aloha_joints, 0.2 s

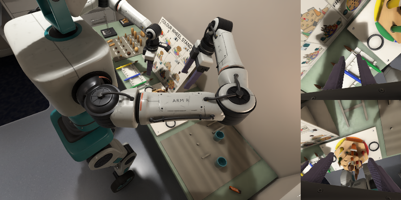R joints 96 44 -90 91 -70 95 88, 453 -195 237, -20 17 -97, -64 -77 0, 90. L joints 94 17 -111 91 -84 73 20, 442 58 94, -5 3 -100, -79 -62 2, 30. Torso joints 373. Base. Camera -13 -482 787, 38 44 -82, 77 -63 2
[1.638, 0.297, -1.930, 1.589, -1.469, 1.279, 0.354, 0.24, 1.680, 0.770, -1.573, 1.584, -1.226, 1.655, 1.534, 0.70, 0.373, 0.000, 0.000, 0.000]

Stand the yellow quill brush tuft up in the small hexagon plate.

[1.619, 0.293, -1.972, 1.463, -1.370, 1.347, 0.547, 0.24, 1.679, 0.769, -1.573, 1.585, -1.226, 1.654, 1.535, 0.71, 0.374, 0.000, 0.000, 0.000]
